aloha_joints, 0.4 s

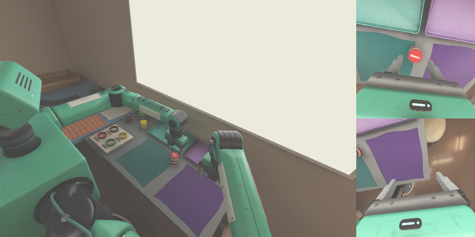R joints 105 79 -87 120 -78 104 -137, 443 -412 195, 0 0 -100, 0 -100 0, 110. L joints 93 -1 -92 81 93 -89 82, 546 -139 90, 0 1 -100, 0 -100 -1, 70. Torso joints 528. Base. Camera 78 -515 725, 64 51 -57, 65 -76 5
[1.620, -0.011, -1.600, 1.419, 1.616, -1.553, 1.427, 0.63, 1.830, 1.377, -1.516, 2.098, -1.370, 1.812, -2.394, 1.00, 0.528, 0.000, 0.000, 0.000]

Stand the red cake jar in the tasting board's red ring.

[1.613, -0.012, -1.604, 1.420, 1.607, -1.545, 1.428, 0.63, 1.830, 1.377, -1.516, 2.098, -1.370, 1.811, -2.395, 1.00, 0.528, 0.000, 0.000, -0.001]
